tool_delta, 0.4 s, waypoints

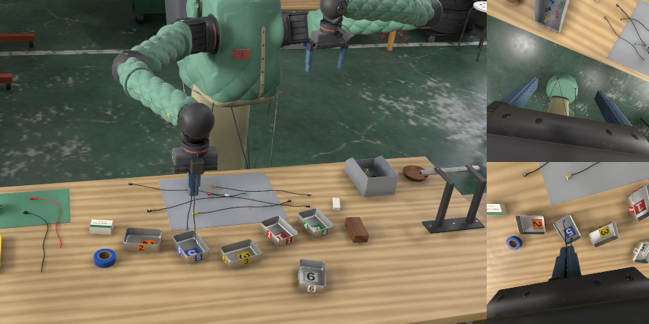R -61 923 1357, 0 100 0, 97 0 24, 2. L 328 779 1922, 0 100 0, -92 0 -39, 110. Camera 1123, 4 52 85, 100 -8 0

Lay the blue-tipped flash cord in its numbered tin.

R493501540500500508502 L500500500500500500500
